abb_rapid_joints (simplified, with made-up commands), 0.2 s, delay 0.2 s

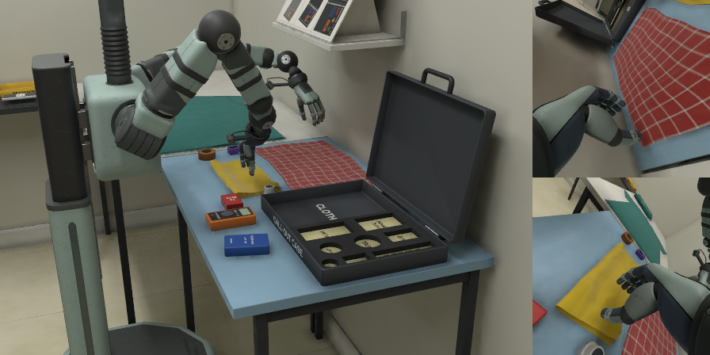R joints 148 16 15 128 -18 -19 -79, 367 -60 866, 0 3 -100, 0 100 3, 48, tips 13 9 104, 18 70 106, 3 70 105, -10 70 102. L joints 114 18 5 45 -43 -51 -57, 658 221 892, 17 4 -98, -26 97 0, 49, tips 12 -9 104, 18 -70 105, 3 -70 105, -11 -70 102. Torso joints 613. Base. Camera -77 -1637 1484, 28 89 -37, 95 -31 -2
T_ROB_R: MoveAbsJ [147.7,15.7,14.7,127.9,-18.5,-18.6,-79.4], v10, fine, tool0;
T_ROB_R: g_MoveTo 48.5;
T_ROB_R: Set_thumb [12.6,8.6,104.2];
T_ROB_R: Set_index [17.8,69.6,105.5];
T_ROB_R: Set_middle [3.0,69.7,105.0];
T_ROB_R: Set_ring [-10.2,70.1,102.2];
T_ROB_L: MoveAbsJ [113.8,18.4,5.2,44.9,-42.7,-50.9,-56.6], v10, fine, tool0;
T_ROB_L: g_MoveTo 48.6;
T_ROB_L: Set_thumb [12.4,-8.6,104.4];
T_ROB_L: Set_index [17.7,-70.0,105.5];
T_ROB_L: Set_middle [3.2,-69.5,105.0];
T_ROB_L: Set_ring [-10.6,-70.4,102.4];
Set_torso [613.3];
Set_base [0.0,0.0,0.0];

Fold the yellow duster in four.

T_ROB_R: MoveAbsJ [144.7,15.2,14.4,127.1,-18.8,-16.8,-80.9], v60, fine, tool0;
T_ROB_R: g_MoveTo 48.7;
T_ROB_R: Set_thumb [12.7,8.6,104.2];
T_ROB_R: Set_index [17.7,69.9,105.4];
T_ROB_R: Set_middle [3.1,69.0,104.9];
T_ROB_R: Set_ring [-10.2,70.2,102.2];
T_ROB_L: g_MoveTo 48.5;
T_ROB_L: Set_thumb [12.6,-9.0,104.4];
T_ROB_L: Set_index [17.8,-69.9,105.3];
T_ROB_L: Set_middle [3.4,-69.2,105.0];
T_ROB_L: Set_ring [-10.9,-70.6,102.3];
